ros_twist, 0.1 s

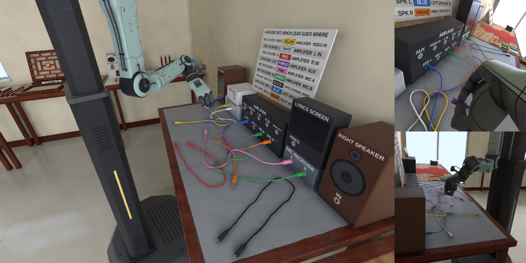R 430 2 911, 29 -5 -96, -19 -98 -1, 0, tips 22 43 128, 25 66 131, 8 54 76, -14 52 67. Base. Camera -145 -803 1310, 45 75 -49, 84 -54 -6

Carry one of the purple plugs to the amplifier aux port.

twist: {linear: {x: 0.103, y: -0.180, z: 0.009}, angular: {x: 0.01, y: -0.01, z: -0.31}}
gripper: {position: 0.000}
thumb: {thumb_x: -0.004, thumb_y: -0.025, thumb_z: 0.020}
index: {index_x: -0.005, index_y: 0.025, index_z: 0.020}
middle: {middle_x: 0.000, middle_y: 0.000, middle_z: -0.011}
ring: {ring_x: 0.000, ring_y: 0.000, ring_z: 0.000}
cmd_vel: {linear: {x: 0.000, y: 0.000}, angular: {z: 0.00}}
